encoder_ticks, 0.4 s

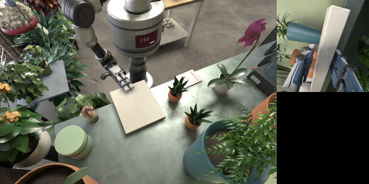R joints 67 93 104 103 94 -107, 397 -220 909, 98 18 0, 0 1 -100, 44. Torso joints 204. Camera 804 -331 1534, -50 20 -84, 41 91 -2
2807,3106,3236,3215,3115,834,44,204

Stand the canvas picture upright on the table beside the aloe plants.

2805,3106,3236,3218,3116,835,15,204
